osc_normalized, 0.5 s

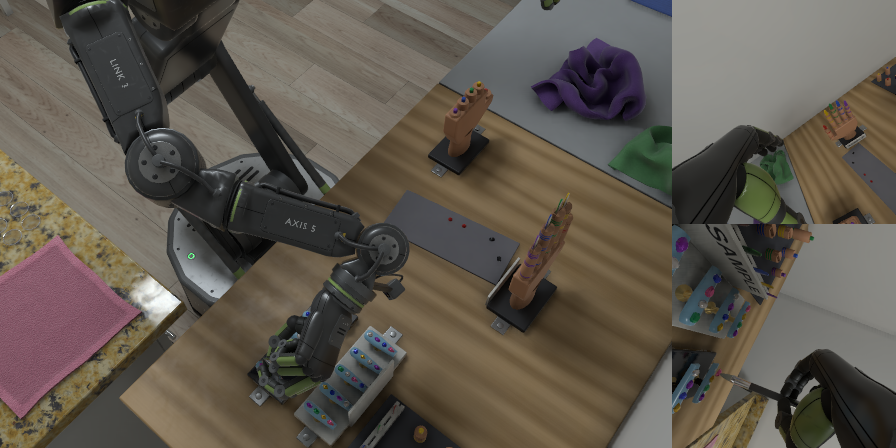R 523 -417 910, -65 -64 -40, 73 -67 -11, 1, tips 17 39 107, 18 56 110, 4 55 115, -10 43 56, -22 42 51. L 522 95 1201, 0 0 -100, -100 0 0, 96, tips 15 12 123, 21 -106 124, 4 -106 125, -13 -107 122, -28 -104 102. Base. Camera 834 -586 1757, -38 40 -84, 77 64 -4

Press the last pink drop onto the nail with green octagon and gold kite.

[0.004, -0.009, -0.051, 0.000, 0.000, 0.000, 0.99, 0.000, 0.000, 0.000, 0.000, 0.000, 0.000, 0.000, 0.000, 0.000, 0.000, 0.000, 0.000, 0.000, 0.000, 0.000, 0.000, 0.000, 0.000, 0.000, 0.000, 0.000, -1.00, 0.000, 0.000, 0.000, 0.000, 0.000, 0.000, 0.000, 0.000, 0.000, 0.000, 0.000, 0.000, 0.000, 0.000, 0.000, 0.000, 0.000, 0.000]
